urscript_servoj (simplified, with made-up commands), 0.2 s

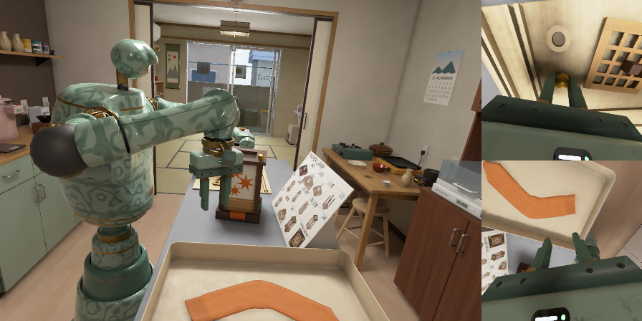R joints 117 75 -95 105 -127 129 43, 419 -418 1120, 0 0 -100, -86 -51 0, 40. L joints 92 49 -112 74 -107 76 -104, 538 379 867, 1 1 -100, -95 30 -1, 24. Torso joints 345. Base. Camera 444 -992 1405, 5 95 -30, 100 -2 7
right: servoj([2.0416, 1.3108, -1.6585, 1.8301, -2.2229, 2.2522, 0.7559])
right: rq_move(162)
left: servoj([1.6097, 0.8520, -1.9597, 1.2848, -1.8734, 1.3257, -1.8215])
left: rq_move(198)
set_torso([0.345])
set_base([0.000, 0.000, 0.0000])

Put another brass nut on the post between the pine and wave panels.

left: servoj([1.6102, 0.8527, -1.9600, 1.2885, -1.8748, 1.3255, -1.8180])
left: rq_move(221)
